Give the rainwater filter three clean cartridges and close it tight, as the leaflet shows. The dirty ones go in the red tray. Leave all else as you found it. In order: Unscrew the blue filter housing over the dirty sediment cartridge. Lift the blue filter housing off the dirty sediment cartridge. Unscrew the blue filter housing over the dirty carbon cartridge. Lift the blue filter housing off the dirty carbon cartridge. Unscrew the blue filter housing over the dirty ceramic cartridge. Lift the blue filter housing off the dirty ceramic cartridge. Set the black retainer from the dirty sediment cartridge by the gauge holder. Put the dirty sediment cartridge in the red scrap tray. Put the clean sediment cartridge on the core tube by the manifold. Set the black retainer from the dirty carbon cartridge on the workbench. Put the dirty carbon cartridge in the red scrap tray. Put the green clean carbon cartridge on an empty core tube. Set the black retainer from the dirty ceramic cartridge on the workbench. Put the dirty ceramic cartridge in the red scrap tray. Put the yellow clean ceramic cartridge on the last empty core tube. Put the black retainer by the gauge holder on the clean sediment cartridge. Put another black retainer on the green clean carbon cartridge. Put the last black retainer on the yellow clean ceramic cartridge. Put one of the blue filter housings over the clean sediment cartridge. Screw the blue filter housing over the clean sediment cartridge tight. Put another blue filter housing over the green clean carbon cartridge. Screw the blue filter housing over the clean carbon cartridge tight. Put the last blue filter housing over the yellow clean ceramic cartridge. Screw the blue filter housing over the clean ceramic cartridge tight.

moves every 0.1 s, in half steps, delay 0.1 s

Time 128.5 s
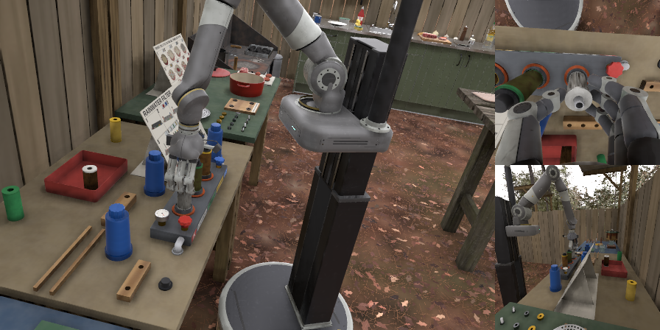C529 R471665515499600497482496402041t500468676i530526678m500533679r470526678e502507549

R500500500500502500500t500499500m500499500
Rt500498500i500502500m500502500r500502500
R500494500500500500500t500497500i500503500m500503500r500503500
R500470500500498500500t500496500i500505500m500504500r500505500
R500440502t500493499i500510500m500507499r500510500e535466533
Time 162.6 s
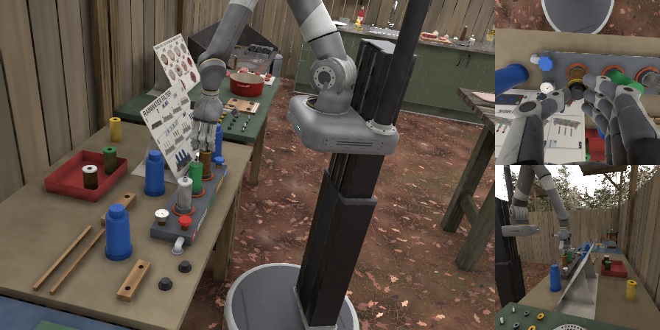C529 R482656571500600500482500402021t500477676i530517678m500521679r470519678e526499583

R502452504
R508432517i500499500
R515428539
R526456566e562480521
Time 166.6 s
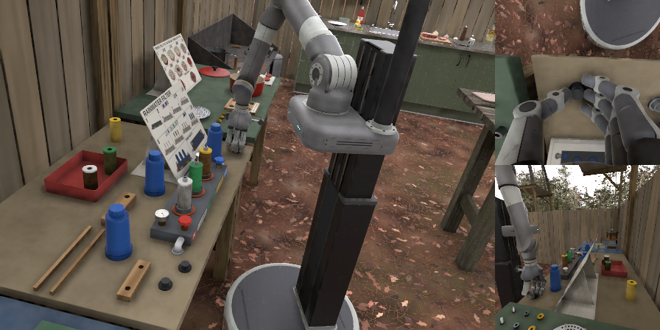C529 R511694648500600500481500402022t500476676i530515677m500522679r470518677e540532632

R502468500500498500500t500496500i500504500m500503500r500504500
R500436498t500495500i500505500m500504500r500505500
R500412498t500488500i500515501m500512499r500513501
R500400500t500482500i500522501m500518499r500520501
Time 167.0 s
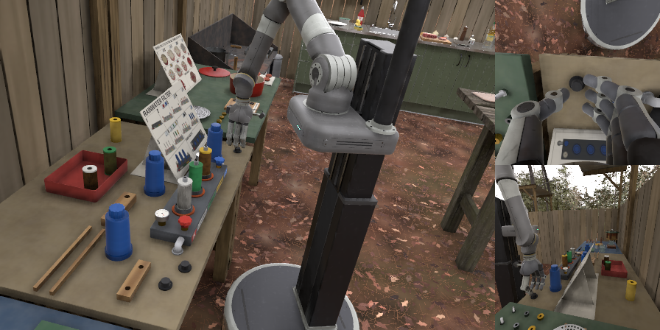C529 R512682648500600501482501402032t500471676i530522677m500527679r470524677e546522628

R500394500t500485500
R500396496i500512500
R492402479i500505500r500505500
R482414459m500501500e530446449
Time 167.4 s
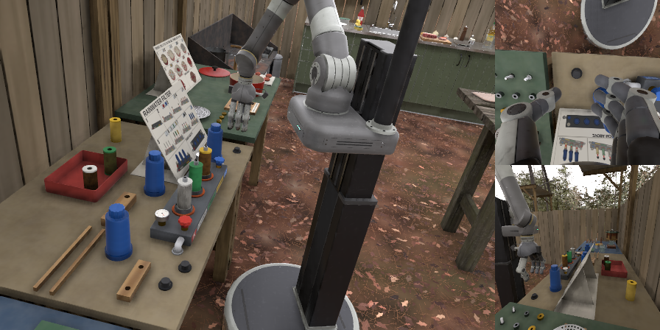C529 R511659646499600501482501402061t500457676i530540678m500542678r470540678e557506618

R472444432
R464474411i500501500
R459488401
R459492401
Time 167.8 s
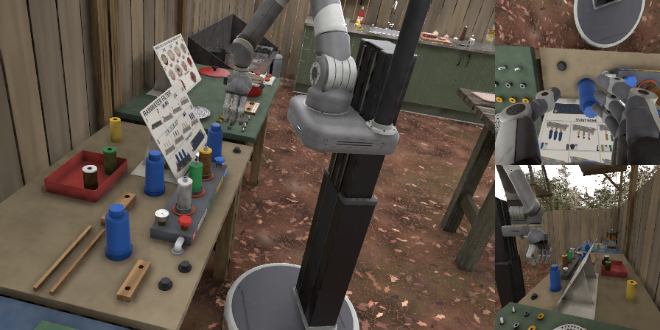C529 R503650625500600501482501402062t500456676i530541678m500542678r470541678e554498607

R463492401
R463492401
R461492403
R461492403
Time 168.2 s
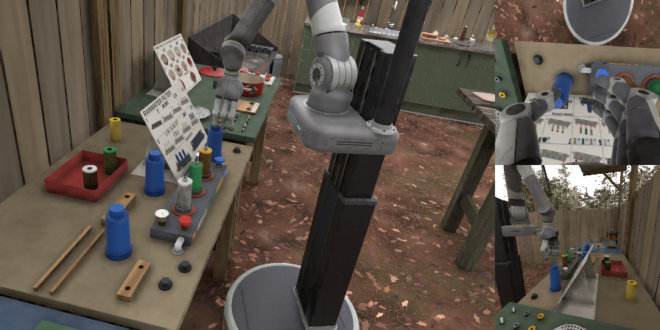C529 R495648606500600501482501402062t500456676i530541678m500542678r470541678e546495597

R463492401
R463492401
R464494405
R464498409
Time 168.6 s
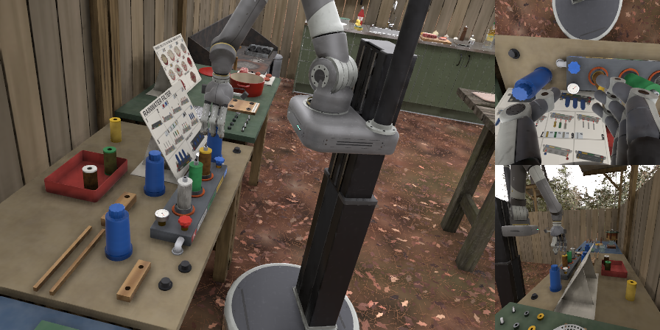C529 R487647584500600501482501402062t500456676i530541678m500542678r470541678e539494587

R469506424
R479514444498500500500
R489510471
hold
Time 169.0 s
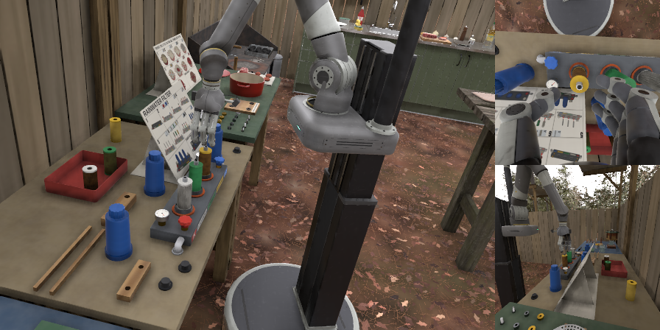C529 R482649571500600501481501402062t500456676i530541678m500542678r470541678e532495582

hold
hold
R498522500
R498544500
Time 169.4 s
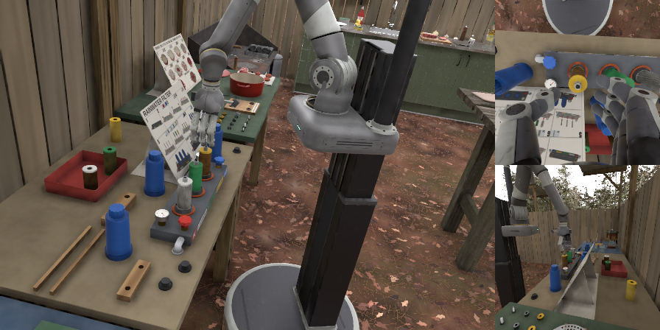C529 R482650571500600500482500402062t500456676i530541678m500542678r470541678e531496583

R500556502e455532510
R500558502
R502550500
R502538498
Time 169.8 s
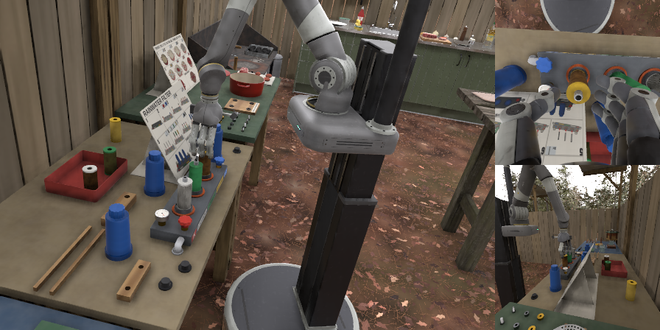C529 R482663571500600500481500402062t500456676i530541678m500542678r470541678e520504584

R500520500
R500506500
hold
hold
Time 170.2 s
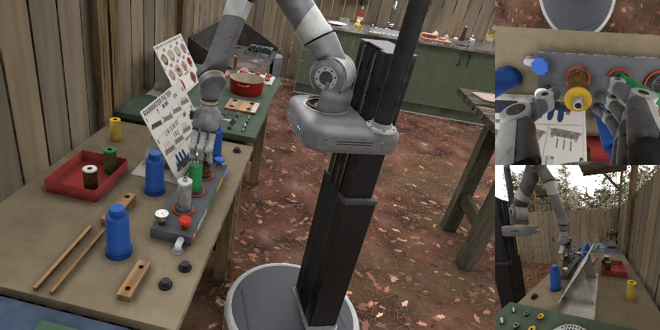C529 R482666571500600500481500402062t500456676i530541678m500542678r470541678e518505584

Rt500504500i500496500m500496500r500496500
Rt500512500i500488500m500488500r500488500
Rt500512500i500488500m500488500
Rt500512500i500487500m500487500r500488500
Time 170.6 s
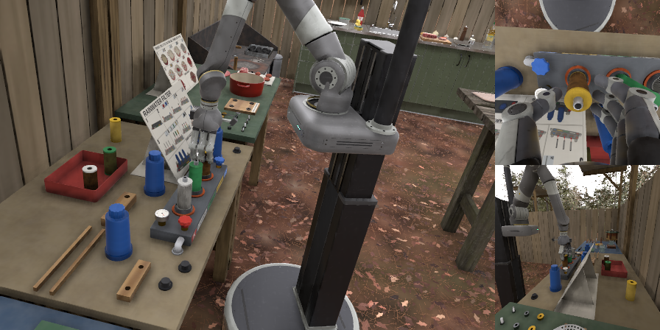C529 R482666571500600500482500402046t500464676i530533678m500534678r470533678e518505583

Rt500504500i500498500m500498500r500498500
Rt500501499m500499499r500501500
Rt500504498i500502499m500497498r500501499
Ri500500499
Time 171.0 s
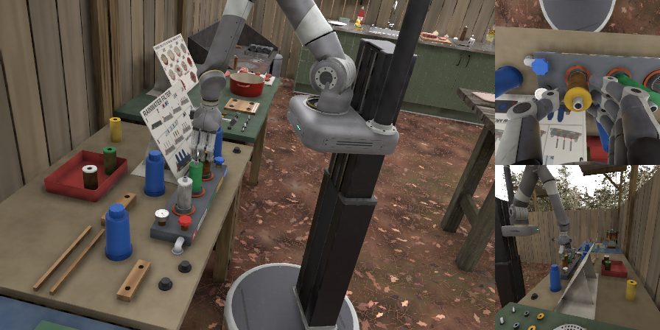C529 R482666571500600500482500402043t500467676i530530678m500533678r470530678e518505584

R500494500t500507498i500496499m500493499r500497499
R500466500t500506499
R500436500
R500414500
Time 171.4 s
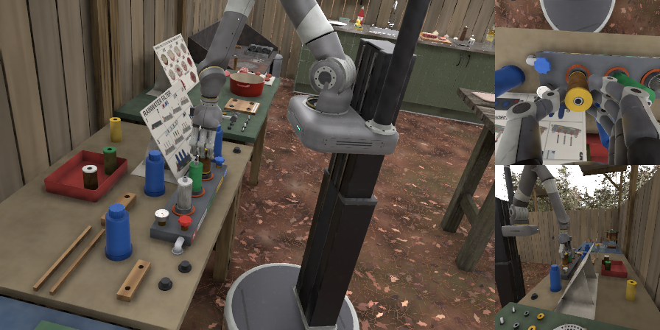C529 R482656571500600500482500402042t500468675i530527677m500533679r470528677e524501584

R500400500m500492498r500499500
R500394500
R500396500m500491498r500499500
R500406500
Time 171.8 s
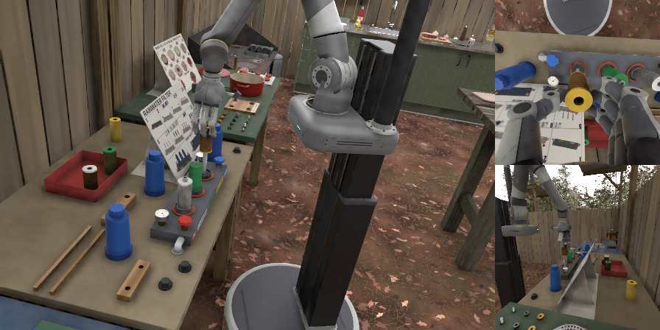C529 R482636571499600501482500402042t500468676i530526677m500533679r470527677e543489580

R498418500
R498434500
R498452500
R498474500
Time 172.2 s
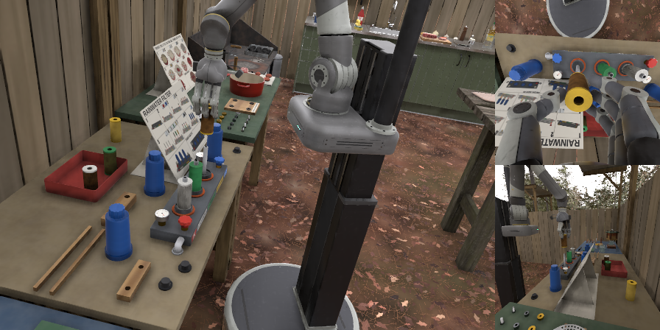C529 R482621571500600500482500402042t500468676i530526677m500533679r470526677e554484572

hold
hold
hold
hold
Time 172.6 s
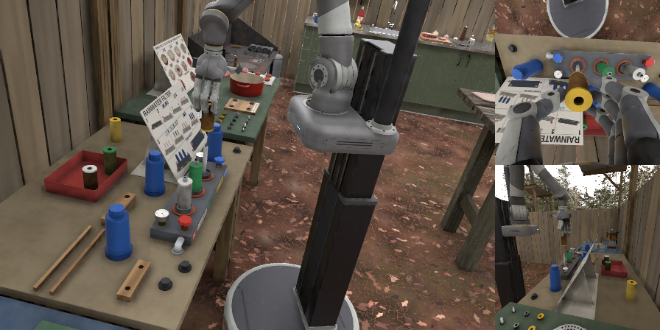C529 R482620571500600500482500402042t500468676i530526677m500533679r470526677e555484572

B507500501
B519500504
B533500508
B544500510
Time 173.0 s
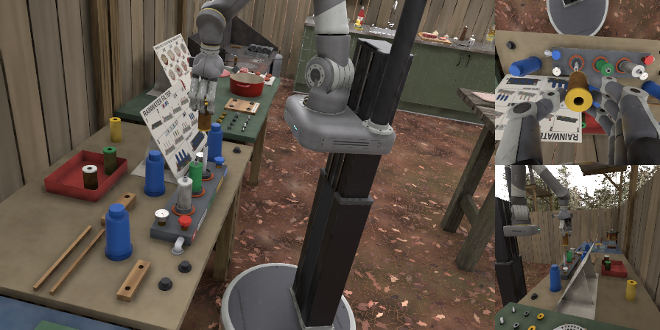C529 R474620569499600500483500402042t500468676i530526677m500533679r470526677e547484570

B552501512
B557501514
B560501512
B559501512
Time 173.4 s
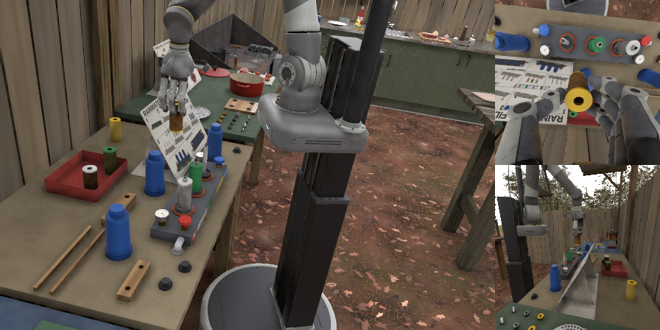C529 R445620559500600500487500401042t500468676i530526677m500533679r470526677e522484564

B554501512
B546500509
B536500506
R504498502 B523500506
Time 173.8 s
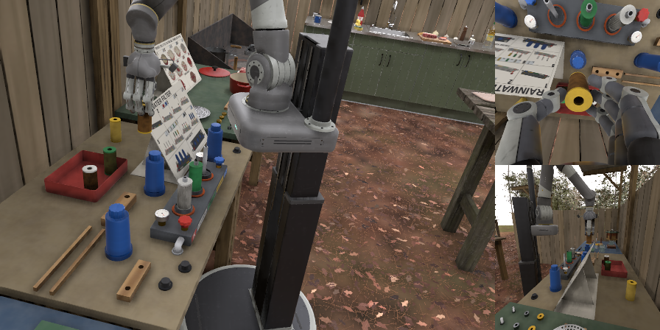C529 R428620552500600500489500401042t500468676i530526677m500533679r470526677e501484558

B510500503
hold
hold
hold
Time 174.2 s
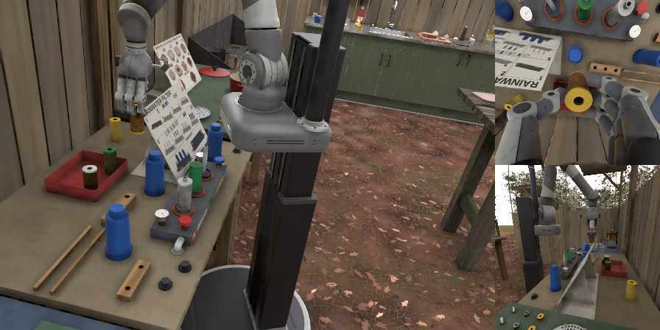C529 R426620551500600500490500401042t500468676i530526677m500533679r470526677e498484558

hold
hold
hold
R476512504500516500500
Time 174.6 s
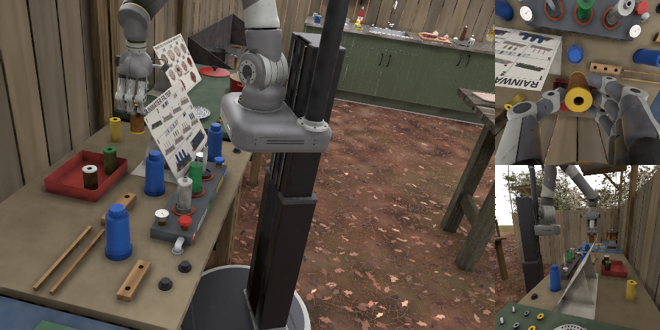C529 R426620551500600500490500401042t500468676i530526677m500533679r470526677e498484558

R451526508500534500500
R431538510500546500500
R423540513500556500500
R421542511500558502500
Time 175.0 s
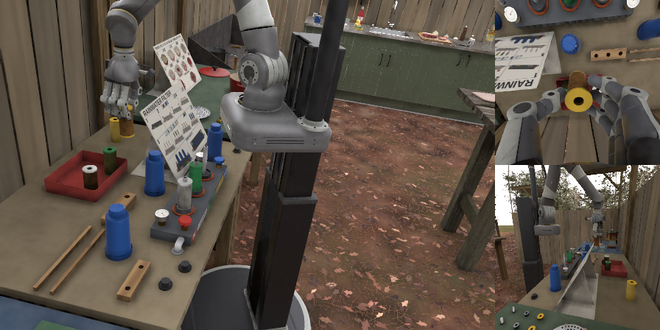C529 R412628553501600500457500410042t500468676i530526677m500533679r470526677e483491565

R419544511500558502500
R423550513500560502500
R429556512500560502500
R437564510500558502500
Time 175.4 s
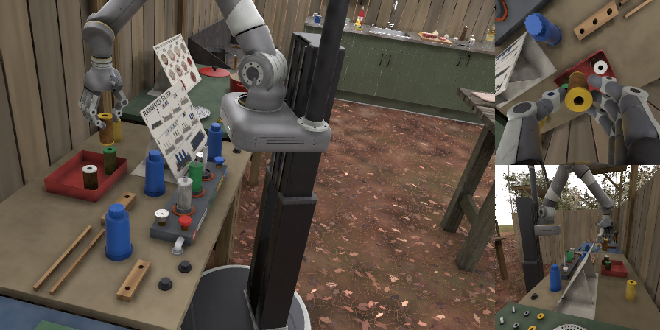C529 R395639556501600500421501438042t500468676i530526677m500533679r470526677e465502567

R445570509502558502500
R449572509502558502500
R450568506500554504500
R460556505500544504500
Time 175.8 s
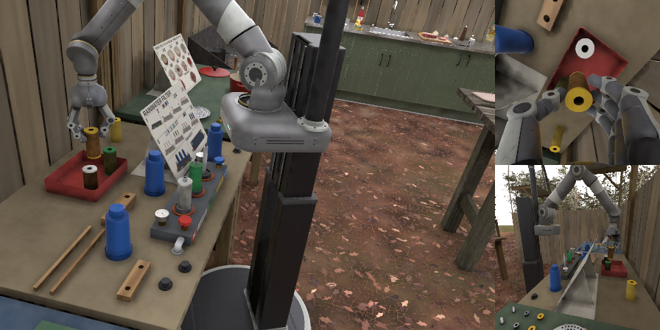C529 R383655558501600500403501478042t500468676i530526677m500533679r470526677e450515565

R472542504500532504500
R486522501500516502500
R496504502500504502500
hold
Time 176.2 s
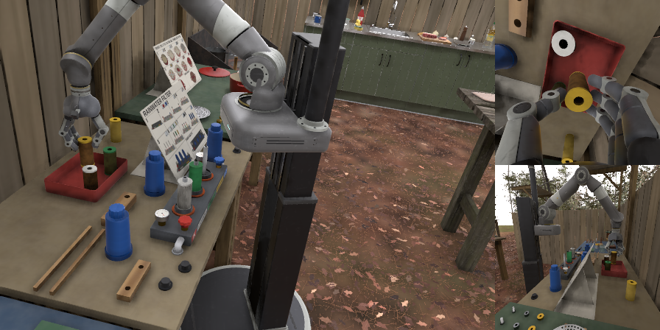C529 R379661558500600500400500493042t500468676i530526677m500533679r470526677e446520563

hold
R498528498
R496558498
R496566498
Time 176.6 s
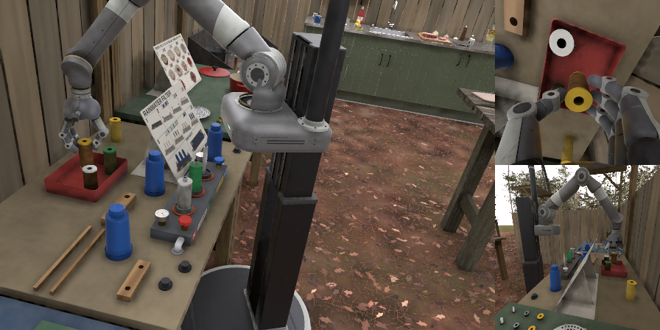C529 R378670558500600500400500492042t500468676i530526677m500533679r470526677e443524563

R498554500e479538508
R502538500
R502524502
hold
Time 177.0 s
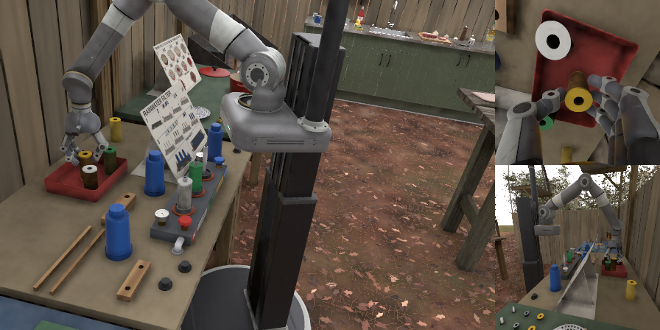C529 R378677558500600500400500492042t500468676i530526677m500533679r470526677e439531564

R500502500
hold
hold
R500500500500502500500t500504499m500493498
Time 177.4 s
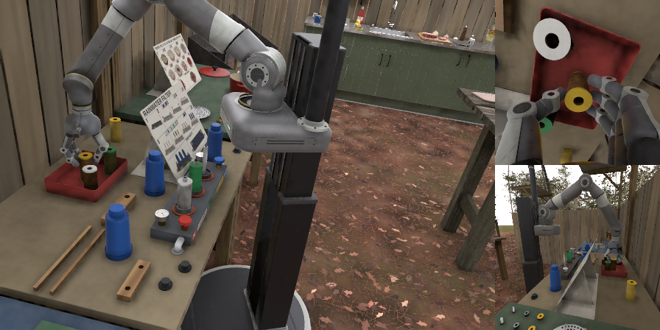C529 R378678558500600500400500492041t500468676i530526677m500533679r470526677e439531564

Rt500501500m500498500
Rt500499500i500501500m500501500r500501500
R500494500t500498500i500503500m500502500r500503500
R500470500500498500500t500497500i500504500m500504500r500504500
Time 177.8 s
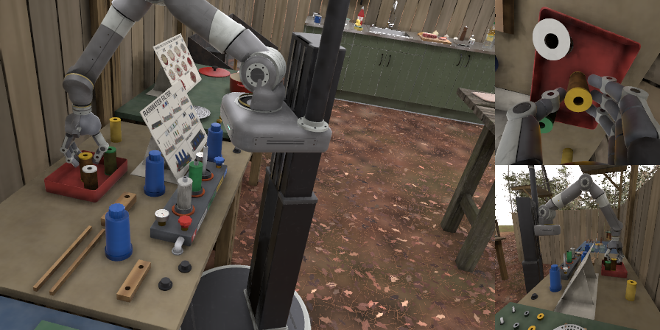C529 R378677558500600500400500493044t500467676i530527677m500534679r470527677e439530564

R500440500t500496500i500505500m500504500r500505500
R501418508500496500500t500489500i500512501m500508500r500512501
R502414520500490498500t500491500m500505500
R500438550500484498500i500509501r500509501
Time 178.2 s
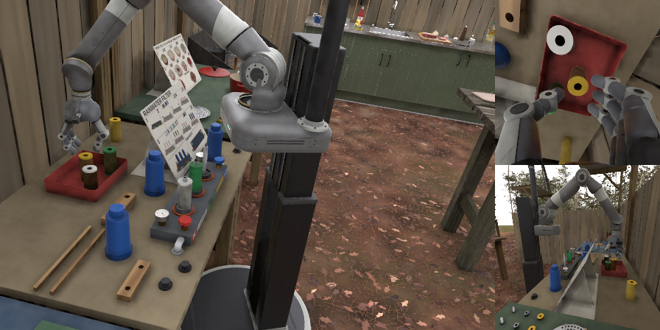C529 R378661560499600500401499489058t500459676i530537678m500541679r470537678e446520565

R501466580500482498500t500497500
R500492596500480498500i500502500
R499506600500478500500
R501514600500480500500
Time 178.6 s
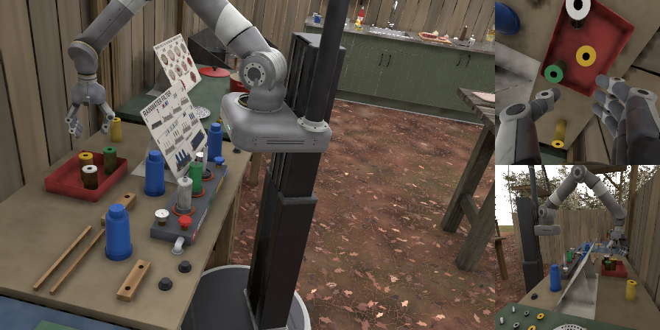C529 R378657580500600500404500473061t500457676i530541678m500541679r470541678e450520576

R501512600500480500500
R501512600500480500500
R501510600500480500500
R501512598500480500500e513536557
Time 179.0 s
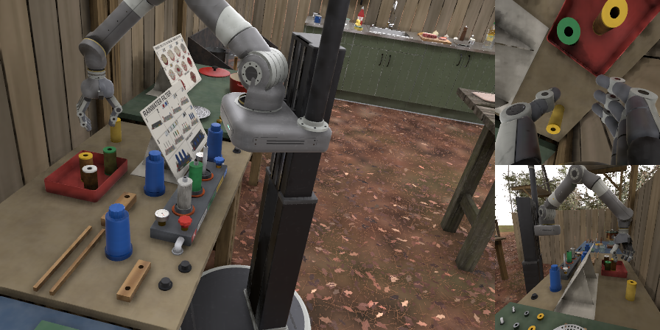C529 R378660606500600500410500456061t500457676i530541678m500541679r470541678e453527588

R501512598500480500500
R501512600502480500500
R499512598502482502500
R500512596
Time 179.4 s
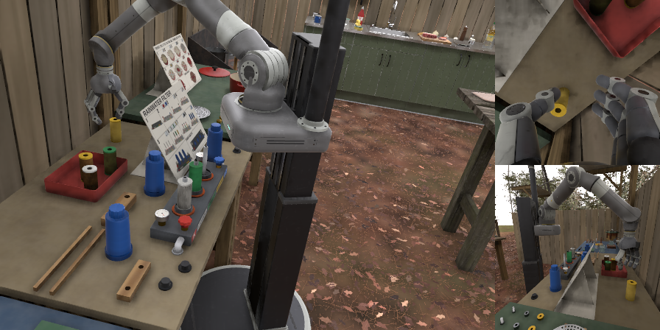C529 R378663625500600500417500445061t500457676i530541678m500541679r470541678e455536600

R502510594500498500500
R501508578
R499506556
R500504528
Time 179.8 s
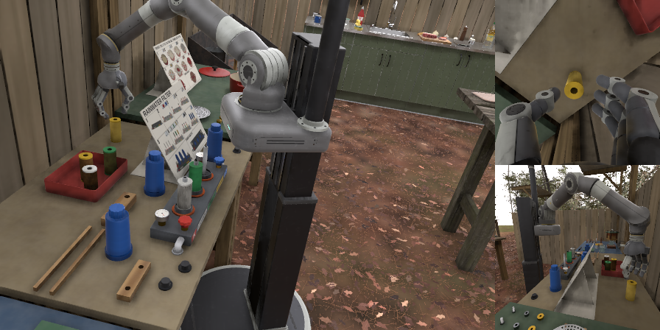C529 R379665643500600499417500444061t500457676i530541678m500541679r470541678e455545606

R501500508
hold
hold
hold
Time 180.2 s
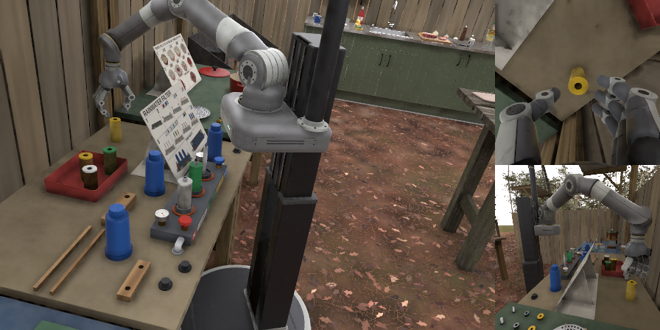C529 R379665644500600500417500444061t500456676i530541678m500541679r470541678e455546606

hold
R500530498
R500558496
R498564498
R498552500
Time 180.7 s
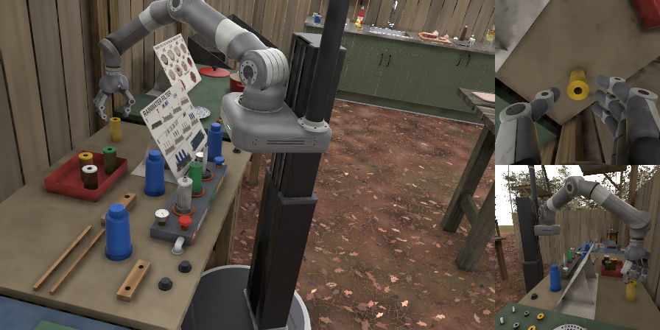C529 R379673643500600500417500444061t500456676i530541678m500541679r470541678e453552607

R502530500
hold
hold
hold
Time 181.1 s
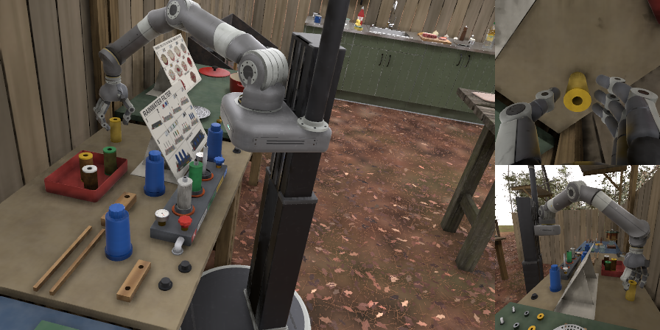C529 R379678643500600500417500444061t500456676i530541678m500541679r470541678e453555607

Rt500504500i500495500m500495500r500496500
Rt500512500i500488500m500487500r500488500
Rt500512500i500488500r500488500
Rt500512500i500487500m500487500r500488500
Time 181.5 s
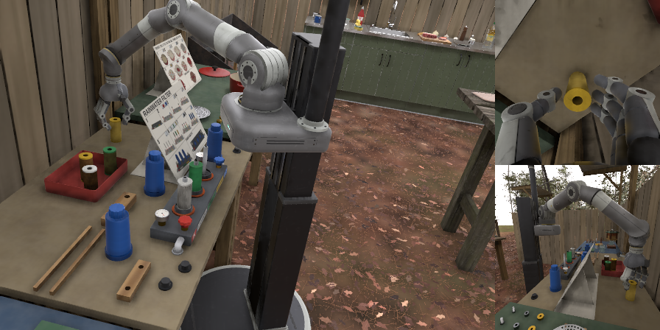C529 R379678643500600500417500444045t500464676i530532678m500532679r470532678e453555607

Rt500511500i500494500m500498500r500495500
Rt500499500i500494500m500500499r500495500
Rt500502499i500499499m500495498r500500499
Rt500503498i500498499m500491498r500498499
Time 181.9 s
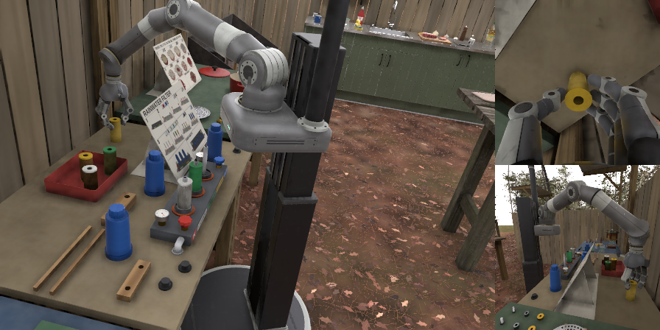C529 R379678643500600500417500444042t500467676i530525678m500532679r470526678e453555607

Rt500508498i500498499m500491498r500498499
hold
R500494500
R500466500
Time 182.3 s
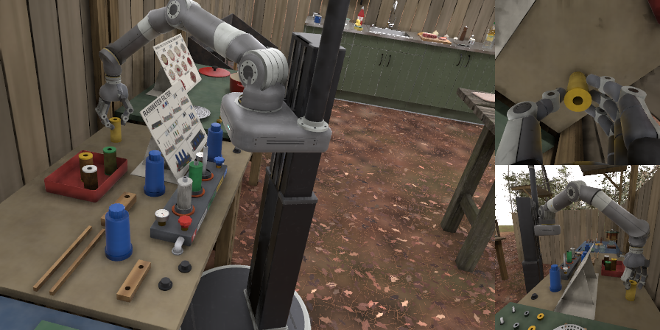C529 R379677643500600500417500444040t500468676i530523677m500532679r470525677e453555607

R500432498m500491498
R503408492e522436494
R508400479
R516412454500496500500
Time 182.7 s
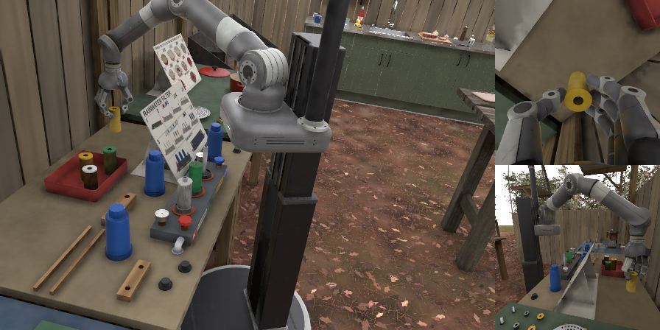C529 R379660641499600500417500444040t500468676i530523677m500532679r470524677e457541605

R524426430500490500500
R529432417500486498500
R527432417500484498500
R527434417498482498500
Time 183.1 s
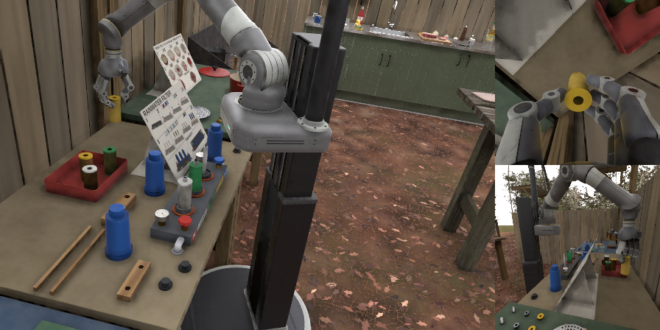C529 R385644624499600501423500436040t500468676i530523677m500532679r470524677e464521597

R527434417498482498500
R527432417500482498500
R529432417500482498500
R527434415498482498500e541448462
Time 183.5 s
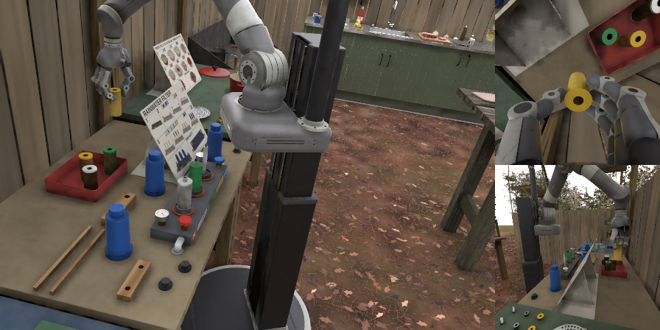C529 R391629606499600501433500426040t500468676i530523677m500532679r470524677e473506587

R527434417498482498500
R527432419498482498500
R527434415498482498500
R529438413500482498500
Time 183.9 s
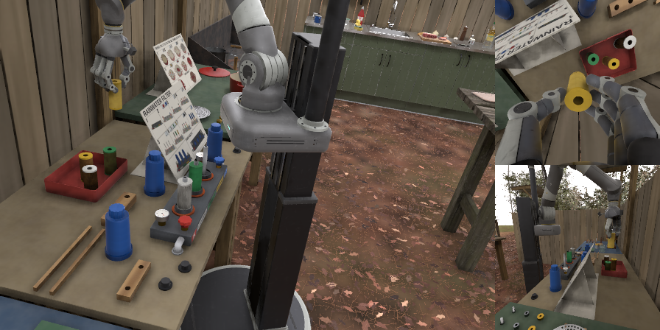C529 R398615588499600501444500417040t500469676i530523677m500532679r470524677e483495577

R529446413500482498500
R530470407498482498500
R531500401498482498500
R530526403500484498500
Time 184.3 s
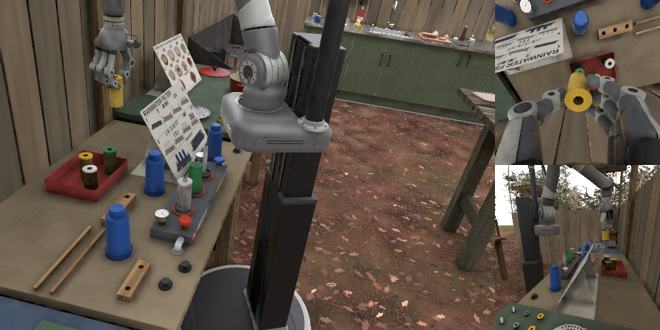C529 R406609564499600501457501410040t500469676i530523677m500532679r470524677e490488566

R528542405498482498500
R530548409498482500500e487502491
R531546413498484500500
R526536427498486500500
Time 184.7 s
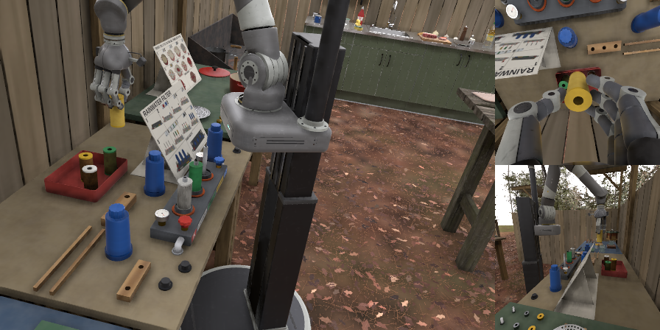C529 R411619547500600500468500405040t500469676i530523677m500532679r470524677e487488562

R517528446500490500500
R510514471500494500500
hold
hold
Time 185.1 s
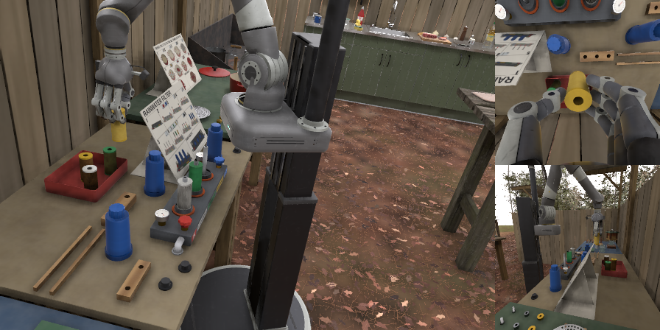C529 R414623539500600501473501404040t500469676i530523677m500532679r470524677e485488561

hold
R498500500
B494500498
B483500494
